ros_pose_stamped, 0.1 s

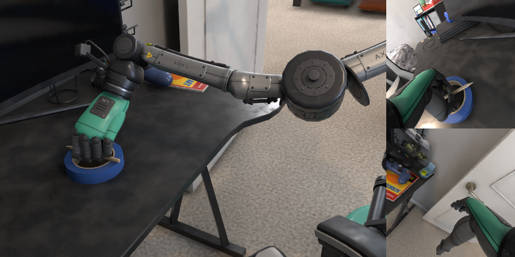R 602 -221 214, 0 0 -100, 100 0 0, 96, tips 15 -12 123, 21 106 124, 4 106 125, -13 107 122, -28 104 102. L 667 514 22, 19 2 -98, 8 -100 0, 0, tips 18 -35 106, 19 -53 108, 7 -44 68, -10 -41 61, -21 -40 55. Camera 181 949 476, 43 -73 -54, -87 -49 -2
right_pose: {position: {x: 0.6021, y: -0.2210, z: 0.2145}, orientation: {x: -0.707, y: -0.707, z: 0.001, w: 0.001}}
right_gripper: {position: 0.0960}
right_thumb: {thumb_x: 0.0149, thumb_y: -0.0120, thumb_z: 0.1231}
right_index: {index_x: 0.0211, index_y: 0.1056, index_z: 0.1242}
right_middle: {middle_x: 0.0039, middle_y: 0.1063, middle_z: 0.1253}
right_ring: {ring_x: -0.0126, ring_y: 0.1067, ring_z: 0.1216}
right_little: {little_x: -0.0281, little_y: 0.1043, little_z: 0.1022}
left_pose: {position: {x: 0.6675, y: 0.5137, z: 0.0217}, orientation: {x: -0.994, y: -0.038, z: -0.098, w: 0.004}}
left_gripper: {position: 0.0000}
left_thumb: {thumb_x: 0.0177, thumb_y: -0.0350, thumb_z: 0.1062}
left_index: {index_x: 0.0190, index_y: -0.0526, index_z: 0.1081}
left_middle: {middle_x: 0.0067, middle_y: -0.0437, middle_z: 0.0679}
left_ring: {ring_x: -0.0099, ring_y: -0.0411, ring_z: 0.0605}
left_little: {little_x: -0.0213, little_y: -0.0401, little_z: 0.0547}

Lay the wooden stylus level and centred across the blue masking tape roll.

right_pose: {position: {x: 0.6023, y: -0.2210, z: 0.2145}, orientation: {x: -0.707, y: -0.707, z: 0.001, w: 0.001}}
left_pose: {position: {x: 0.6676, y: 0.5137, z: 0.0213}, orientation: {x: -0.994, y: -0.038, z: -0.098, w: 0.004}}
left_thumb: {thumb_x: 0.0177, thumb_y: -0.0341, thumb_z: 0.1061}
left_index: {index_x: 0.0190, index_y: -0.0535, index_z: 0.1078}
left_middle: {middle_x: 0.0066, middle_y: -0.0439, middle_z: 0.0675}
left_ring: {ring_x: -0.0100, ring_y: -0.0410, ring_z: 0.0605}
left_little: {little_x: -0.0219, little_y: -0.0401, little_z: 0.0535}
